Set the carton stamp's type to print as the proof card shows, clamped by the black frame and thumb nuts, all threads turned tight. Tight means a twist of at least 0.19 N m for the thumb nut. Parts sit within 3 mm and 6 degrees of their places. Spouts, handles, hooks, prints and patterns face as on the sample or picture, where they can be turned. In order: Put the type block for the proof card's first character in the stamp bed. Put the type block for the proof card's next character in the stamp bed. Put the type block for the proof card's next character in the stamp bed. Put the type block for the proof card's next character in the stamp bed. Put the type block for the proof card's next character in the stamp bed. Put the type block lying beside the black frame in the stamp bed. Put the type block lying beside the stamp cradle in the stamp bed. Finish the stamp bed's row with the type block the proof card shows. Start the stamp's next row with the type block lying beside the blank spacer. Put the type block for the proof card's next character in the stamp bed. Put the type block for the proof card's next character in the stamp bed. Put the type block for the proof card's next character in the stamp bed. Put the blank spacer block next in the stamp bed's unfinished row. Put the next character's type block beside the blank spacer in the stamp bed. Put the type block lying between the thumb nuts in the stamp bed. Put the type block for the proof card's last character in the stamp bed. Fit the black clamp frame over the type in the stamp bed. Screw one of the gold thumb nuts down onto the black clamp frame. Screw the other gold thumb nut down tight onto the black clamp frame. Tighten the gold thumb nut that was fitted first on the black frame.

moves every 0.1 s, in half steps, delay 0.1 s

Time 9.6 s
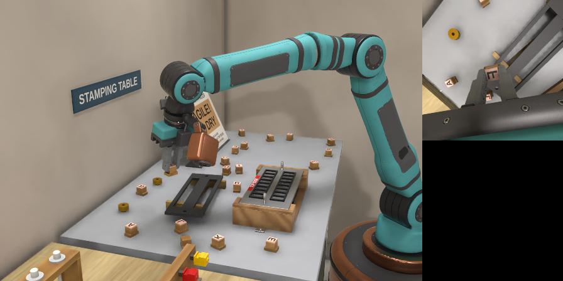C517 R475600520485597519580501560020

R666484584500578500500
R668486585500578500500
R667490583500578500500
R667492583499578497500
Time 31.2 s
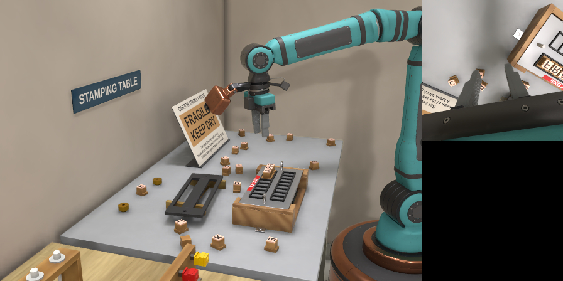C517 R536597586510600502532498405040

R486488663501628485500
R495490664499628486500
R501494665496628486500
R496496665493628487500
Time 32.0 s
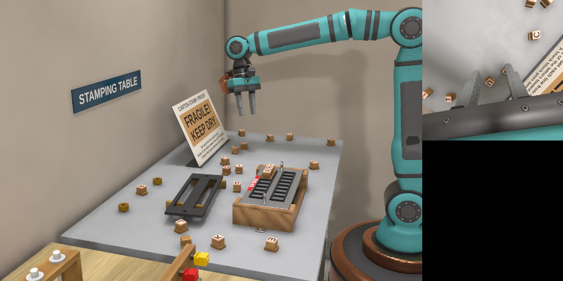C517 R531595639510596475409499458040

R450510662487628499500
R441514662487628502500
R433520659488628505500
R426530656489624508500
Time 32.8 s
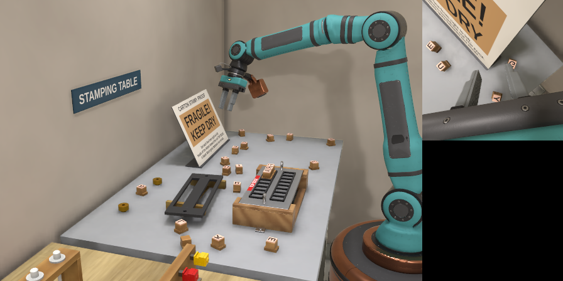C517 R511603689468591475440501580040

R473574515501522503500
R488554498
R497528494
hold
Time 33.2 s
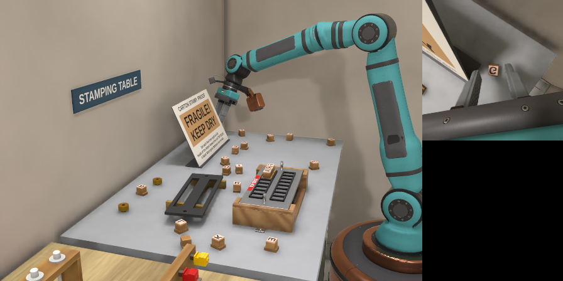C517 R505616695462591481456500590040

hold
R501500498
hold
hold
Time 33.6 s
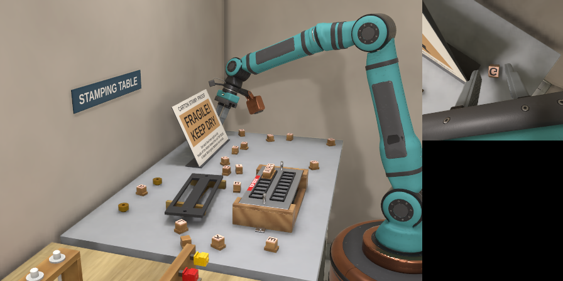C517 R505618694462591481456500590040

hold
hold
R500496496
hold
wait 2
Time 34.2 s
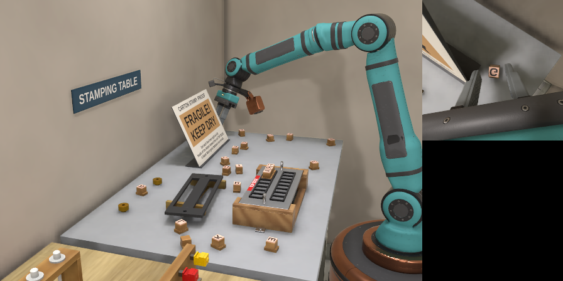C517 R505618694462591481456500590040

hold
R502514496500504500500
R502532496500506500500
R502548496500506500500
R502550496500504500500
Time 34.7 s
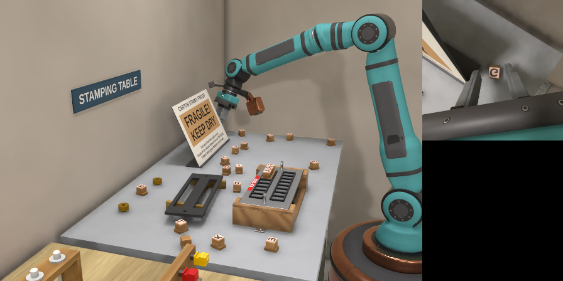C517 R505620694462591482458500591040

R501538498
R502524496
hold
hold
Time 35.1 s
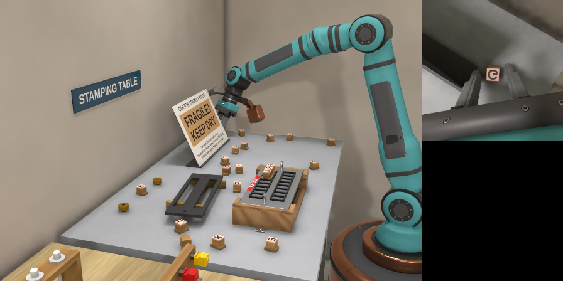C517 R505627694462591483459500591040

hold
R501496498500500500474
hold
hold
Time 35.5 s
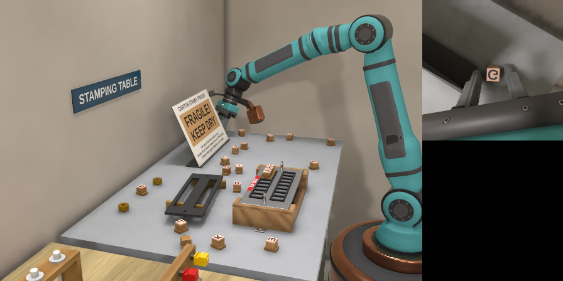C517 R505628693462591483459500591027

hold
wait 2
R516482504
R535468503
R572458489500496500500
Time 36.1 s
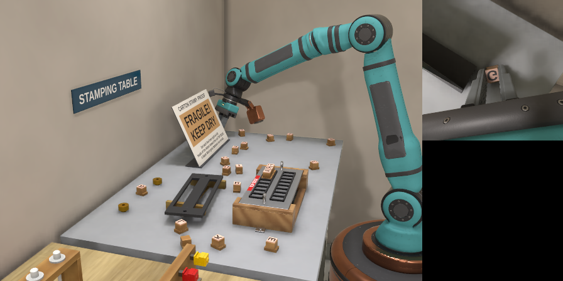C517 R505628694462591482459500591020

R602460465500488500500
R608466420500478500500
R596470379500470500500
R569472346500464500500
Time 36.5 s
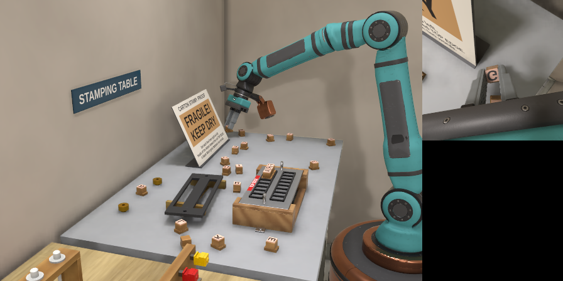C517 R519622689462591480454500589020

R547470332500460500500
R533472324500460500500
R527480323500460500500
R531502323498460499500
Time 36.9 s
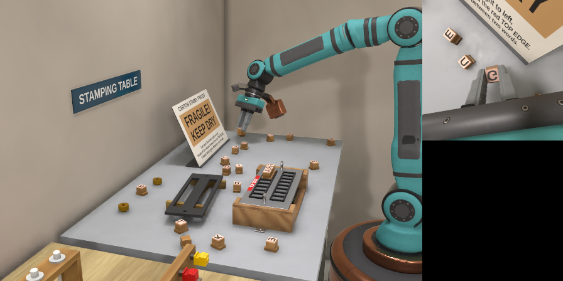C517 R528617664467591474437500578020

R537524329498460499500
R546542334498460499500
R550548343498464499500
R541540358500470500500
